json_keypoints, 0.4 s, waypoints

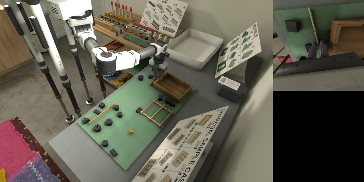R 661 184 828, 0 0 -100, 100 4 0, 13. Base. Camera 995 -563 1526, -38 58 -72, 82 56 2
{"arm": {"points": [661.0, 184.9, 947.7, 644.6, 183.7, 827.7, 678.0, 185.0, 827.8]}, "base": [0.0, 0.0, 0.000]}

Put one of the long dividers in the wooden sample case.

{"arm": {"points": [661.0, 184.9, 948.3, 651.3, 183.9, 828.3, 671.3, 184.7, 828.3]}, "base": [-0.2, 0.0, 0.000]}
